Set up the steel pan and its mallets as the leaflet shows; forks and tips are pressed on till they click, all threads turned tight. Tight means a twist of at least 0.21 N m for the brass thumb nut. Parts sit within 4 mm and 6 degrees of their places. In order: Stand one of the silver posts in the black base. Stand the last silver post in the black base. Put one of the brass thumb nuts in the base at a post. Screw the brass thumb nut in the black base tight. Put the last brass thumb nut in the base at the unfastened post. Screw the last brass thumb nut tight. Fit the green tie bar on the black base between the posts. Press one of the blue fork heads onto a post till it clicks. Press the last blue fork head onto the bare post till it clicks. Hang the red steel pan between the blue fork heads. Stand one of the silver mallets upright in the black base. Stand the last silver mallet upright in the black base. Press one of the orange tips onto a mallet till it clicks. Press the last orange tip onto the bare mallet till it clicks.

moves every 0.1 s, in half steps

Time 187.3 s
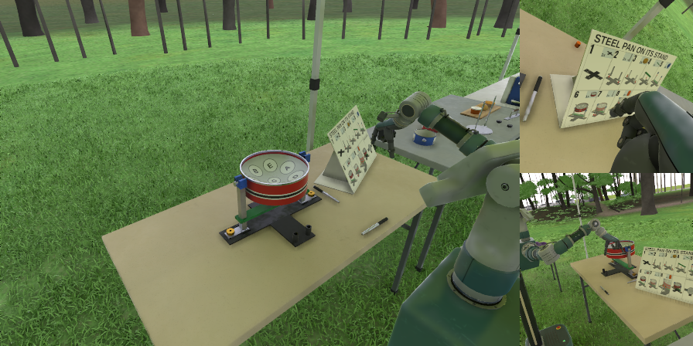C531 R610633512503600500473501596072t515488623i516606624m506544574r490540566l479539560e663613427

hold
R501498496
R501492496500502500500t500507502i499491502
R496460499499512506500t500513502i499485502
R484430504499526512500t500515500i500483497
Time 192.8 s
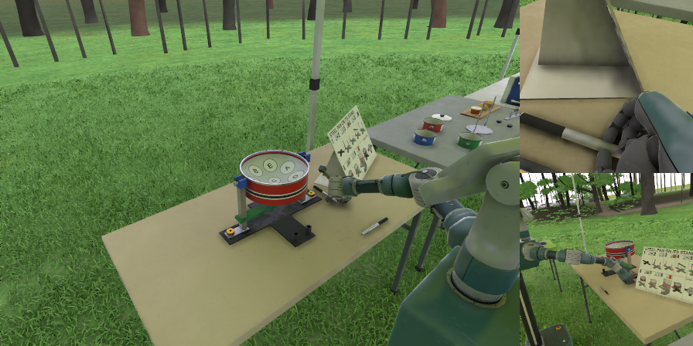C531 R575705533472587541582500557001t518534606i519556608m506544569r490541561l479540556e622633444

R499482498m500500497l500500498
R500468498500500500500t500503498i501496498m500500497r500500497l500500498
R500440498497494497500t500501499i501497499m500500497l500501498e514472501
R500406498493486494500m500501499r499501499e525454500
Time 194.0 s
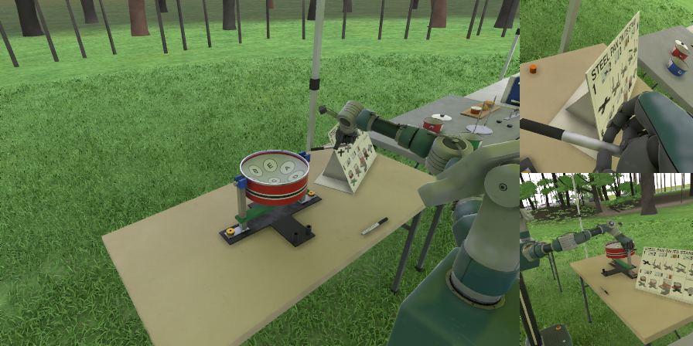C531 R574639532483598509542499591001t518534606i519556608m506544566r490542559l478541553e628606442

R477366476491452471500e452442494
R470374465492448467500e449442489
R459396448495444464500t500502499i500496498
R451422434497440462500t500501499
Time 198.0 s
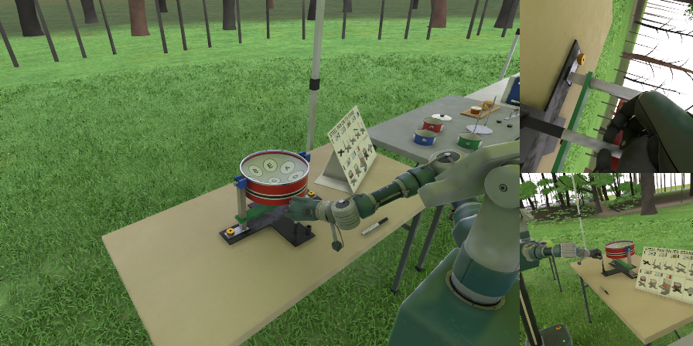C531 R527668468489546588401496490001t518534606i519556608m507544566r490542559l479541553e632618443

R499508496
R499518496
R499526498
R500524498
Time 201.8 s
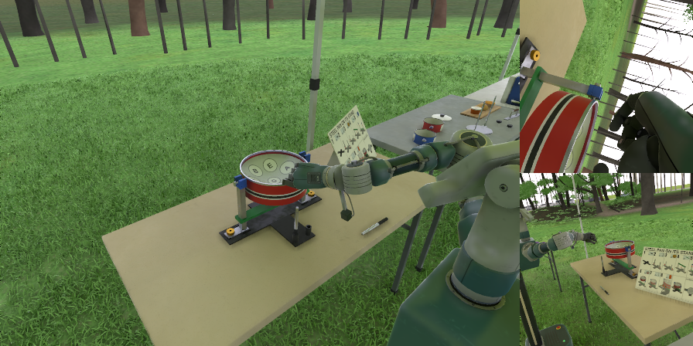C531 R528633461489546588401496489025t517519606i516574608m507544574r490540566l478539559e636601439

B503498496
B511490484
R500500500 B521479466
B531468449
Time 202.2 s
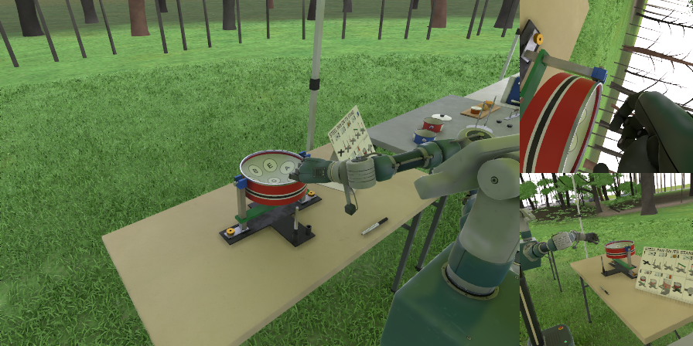C531 R537632471495546589400496496025t517519606i516574608m507544574r490540566l478539559e642601442

B538461437
B541457432
B541457432
B537461438
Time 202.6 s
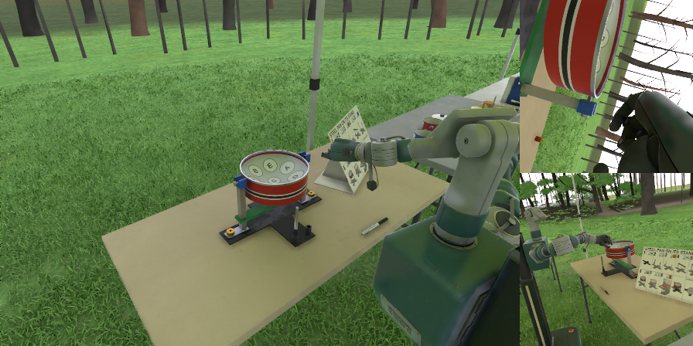C531 R571633504512546588401496515025t517519606i516574608m507544574r490540566l478539559e667601454

B530468449
B521478464
B510490482
hold
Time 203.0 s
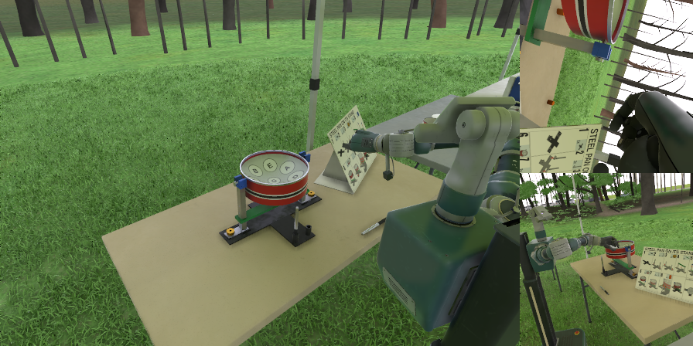C531 R589633516519546586403496524025t517519606i516574608m507544574r490540566l478539559e683601458

hold
hold
hold
hold
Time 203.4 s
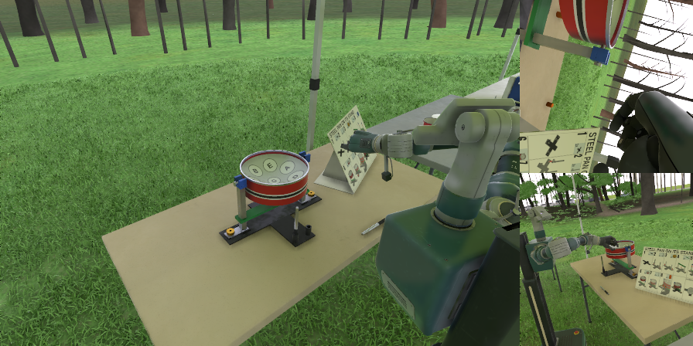C531 R588633515519546587403496524025t517519606i516574608m507544574r490540566l478539559e683601457

hold
hold
hold
R505514489487480501500
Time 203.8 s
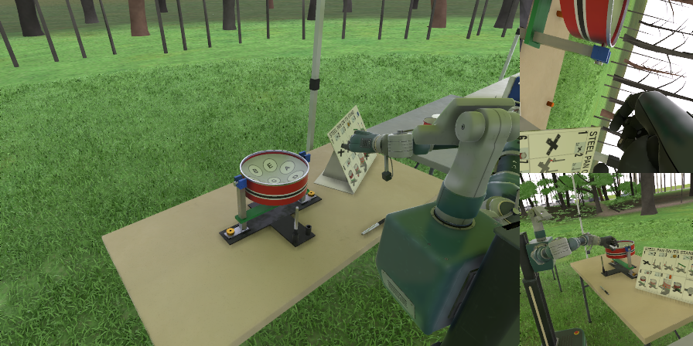C531 R588633515518547587403496523025t517519606i516574608m507544574r490540566l478539559e683601458

R513530481473460501500
R520532478470456503500
R513526481475462502500
R506522485479468501500
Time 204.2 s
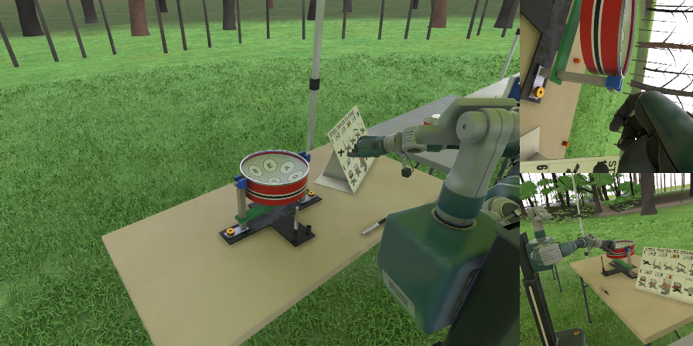C531 R591640511494563578400497494025t517519606i516574608m507544574r490540566l478539559e693604450

R503518488482474499500
R505516489484476498500
R505516487484476496500
R507518487484476496500
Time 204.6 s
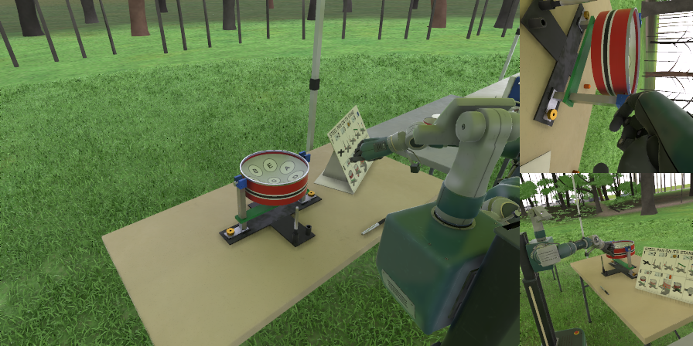C531 R591644509482571568403497477025t517519606i516574608m507544574r490540566l478539559e695605447

R505520487483474496500
R506524485479468493500
R506528483476460490500
R509534480473452485500e474508529
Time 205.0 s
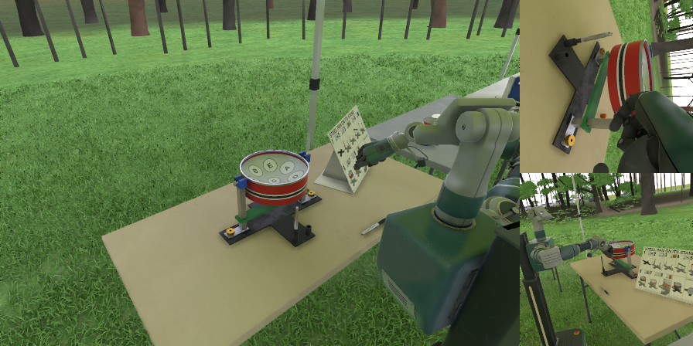C531 R593650505472582550411497455025t517519606i516574608m507544574r490540566l478539559e694608449

R510538478472446481500e462502538
R508540475472444479500e449502547
R506542475471442474500e437500552
R508544475474442471500e427496554
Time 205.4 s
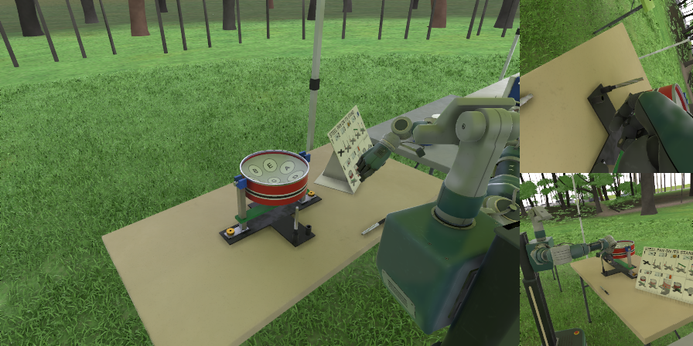C531 R595659500472594520436497423025t517519606i516574608m507544574r490540566l478539559e685608459

R506544475479442468500
R506544475482442465500
R507544473487442464500
R505546472491442463500e412498538
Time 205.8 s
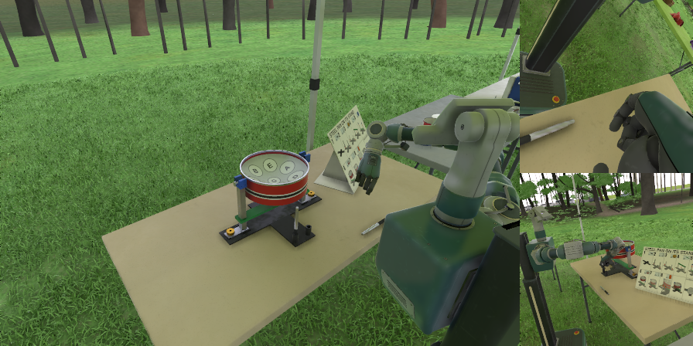C531 R597669494491600500473498404025t517519606i516574608m507544574r490540566l478539559e668609469

R505546470493444461500e412494531
R503544470498444460500
R506546468502442461500
R506546468507442463500
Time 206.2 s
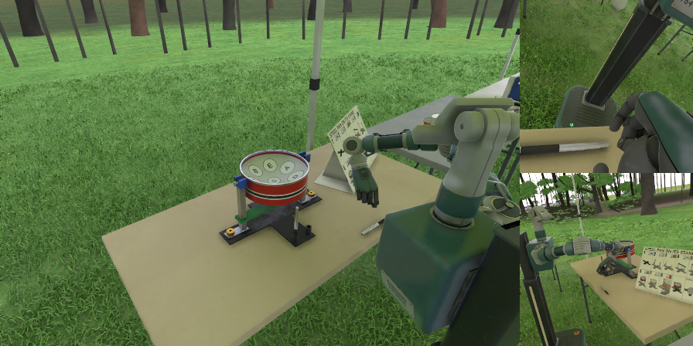C531 R599680488519598502514499401025t517519606i516574608m507544574r490540566l478539559e650608474

R506546467509442463500e427500511
R504548466513442464500
R504552466517444467500
R505556472514458477500
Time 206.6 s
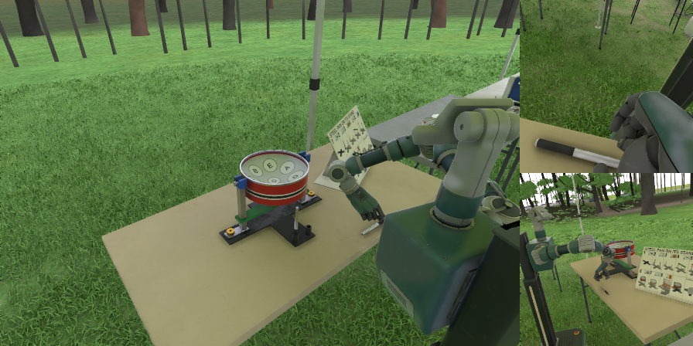C531 R601690482538589523552500414025t517519606i516574608m507544574r490540566l478539559e636609476

R505554481510472486500
R503536488506486493500
hold
R499500498
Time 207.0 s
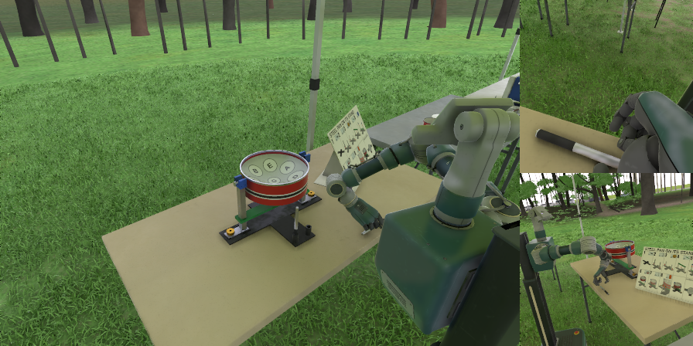C531 R602696481540587530559500419025t517519606i516574608m507544574r490540566l478539559e631613477

R499498498500500500500
R500502498t500502500i500497500e492498500
R504518499500502500500t500505500i500495500
R506534501500504500500t500504500
R506542501500504500500i500495500
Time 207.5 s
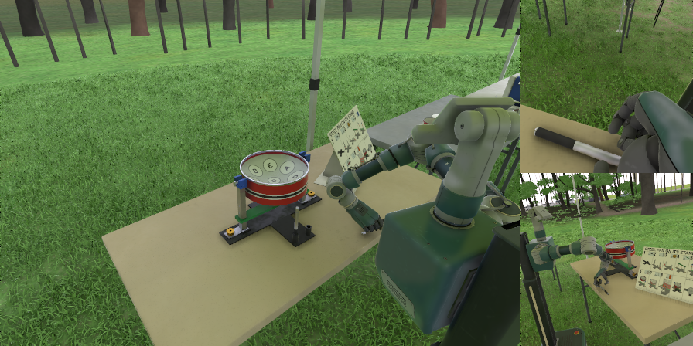C531 R603700481540587529558500419020t517523606i517570608m507544574r490540566l478539559e630615477

R502538500t500501500i500495500
R500528498t501502500i501495500
R499518498500500500500t501503500i501495500
Rt501504500i501495500
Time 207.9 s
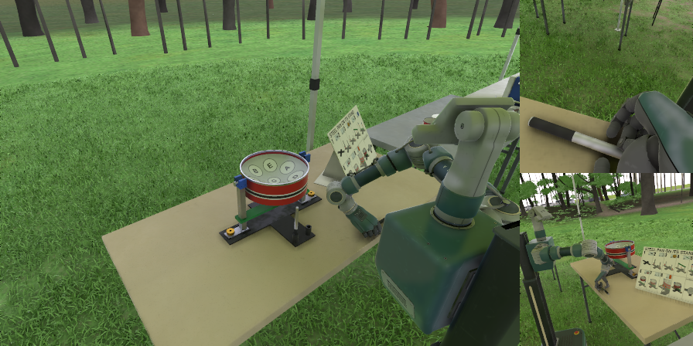C531 R603706482541587528557500418015t517525606i518565608m507544573r490540564l478539559e629619477

Rt500504500i500495500
Rt500504500i500495500
Rt500504500i500495500
Rt500504500i501495500
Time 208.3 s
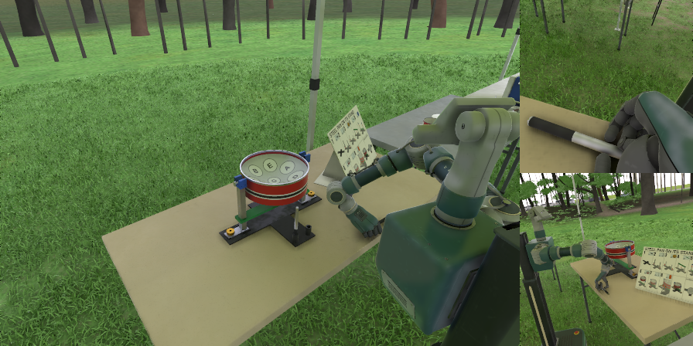C531 R603706482540587528558500418007t517530607i518559608m507544573r490540564l478539559e630619477

Rt500504500i501495500
Rt500504500i501495500
Rt500500499i500499499
Rt500502498i500497497r500500501l500500499
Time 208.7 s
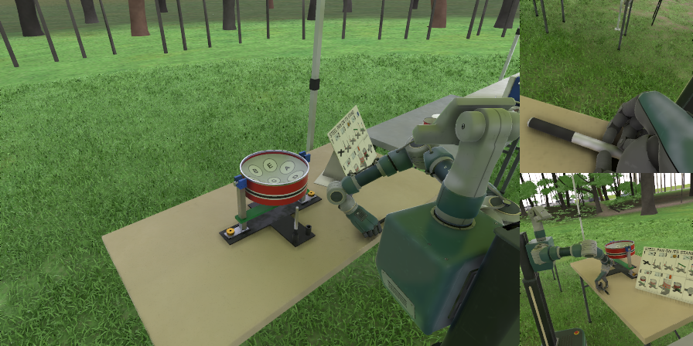C531 R603706482540587528558500418002t517532607i519556609m507544573r490540564l478539559e630619477

Rt501504497i501495496m500500497r500501498l501500497
Rt501505498i501494497r500500497
Rt500505498i501493497m500500497r500500497l501501497
Rm500500497r500501497l501501498
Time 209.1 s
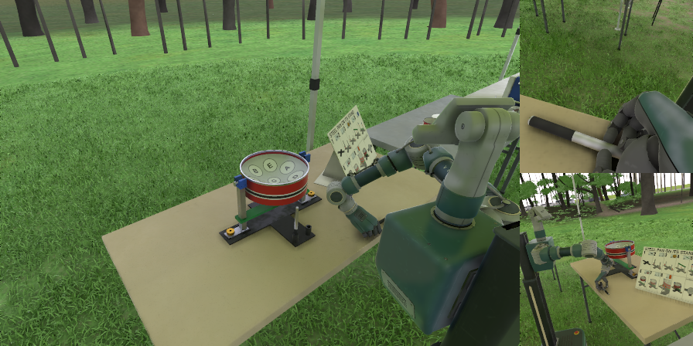C531 R603706482540587528558500418001t518534606i519555607m507544570r490541561l479539556e630619477

R500498498m500500497r500501497l501501498
R500492498m500500497l500500498
R500484498m500500497r500501497l500500498
R497472497500502500500t500503498i501495497m500500497l500500498
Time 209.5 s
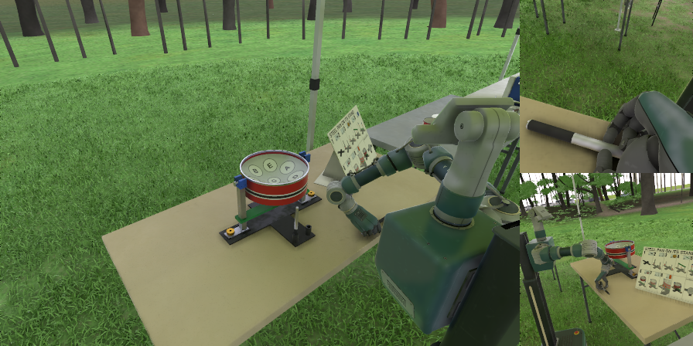C531 R603705482541587528557500418001t517534606i519555608m507544567r490542558l479540554e630618477

R480452497494508509500t500501499i500497499r499501499l500501499e509472498
R464436497486518521500r500500501e521466497
R445436496481528534500i501496498m500500501r500500502
R433446495479534544500l500500501
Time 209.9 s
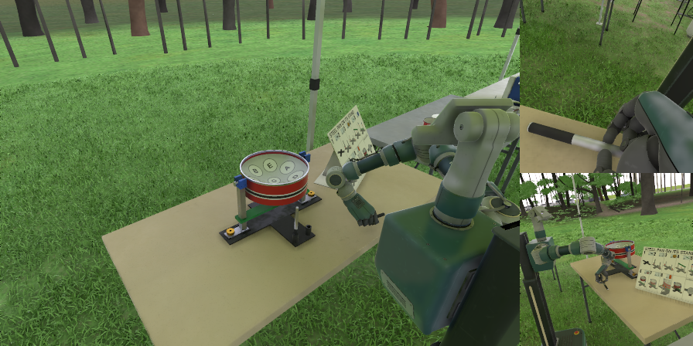C531 R596694481530594517548500412001t517534606i519556609m507544565r490542558l478541553e634613477

R427452494477536550500t500502498i501495497
R425454494480536553500t501503498m500501499l500500499e546506497
R428456492484536554500i501494497r500500498e549506496
R426456490488536555500t500504497i501494496m500501498l500501498e551510494
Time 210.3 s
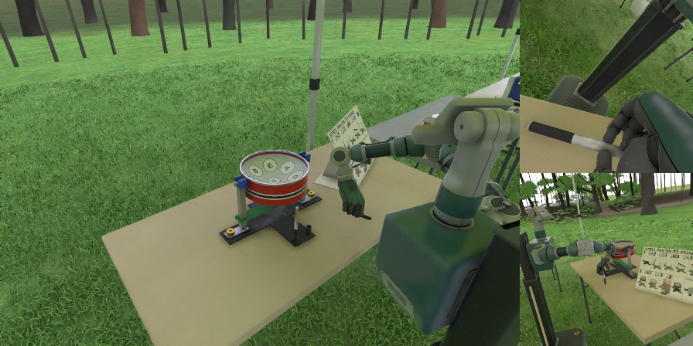C531 R579684480495600500523501403001t518534606i519555608m507545565r490542558l478541552e643613476

R427456488492536556500t500505497i501493496r499501498e558516492
R425458487496536557500e558518490
R425460487498538557500m500500499e559524488
R423460485502536558500e552530488
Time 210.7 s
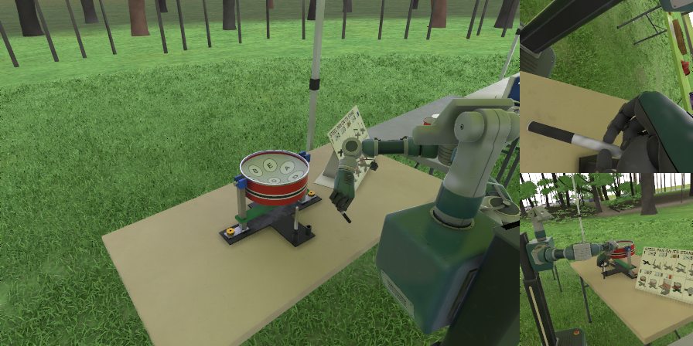C531 R563674478457590503497501400002t518534606i519555608m507545564r489543556l478542551e655617474

R424460483506536557500e549530487
R424462483511536556500e545528487
R426466481513536553500
R430472482514532549500
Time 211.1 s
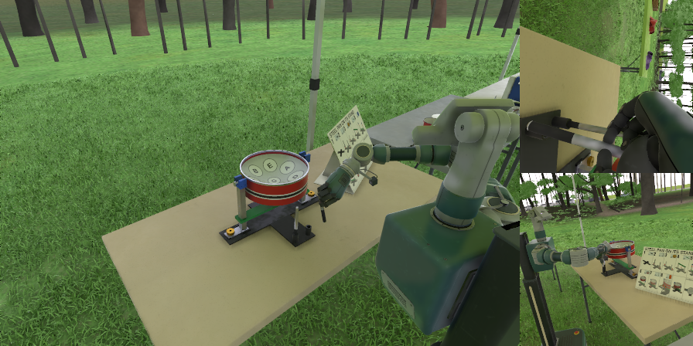C531 R546665477429566523471502404002t518534606i519555608m507545563r489543556l478542551e663622472

R446498486513524538500
R464524489510516527500
R482526491507508514500
Rt500502498i501495497
